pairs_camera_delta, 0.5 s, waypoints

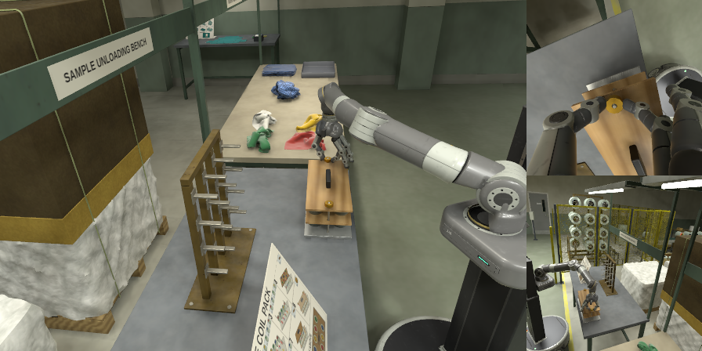R 282 -80 1613, 5 87 50, 86 22 -47, 25, tips 0 -25 175, 30 95 177, 0 23 177, -30 95 176. Base. Camera 902, -5 -87 -50

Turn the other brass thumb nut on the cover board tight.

position x=+0 y=+1 z=-1 rotation rx=+0.4 ry=+6.0 rz=+3.3 grip=-15 thumb thumb_x=+0 thumb_y=+22 thumb_z=-9 index index_x=+0 index_y=+0 index_z=+0 middle middle_x=+0 middle_y=-31 middle_z=-14 ring ring_x=+0 ring_y=+0 ring_z=+0 | base forward=+0 left=+0 turn_left=+0.0
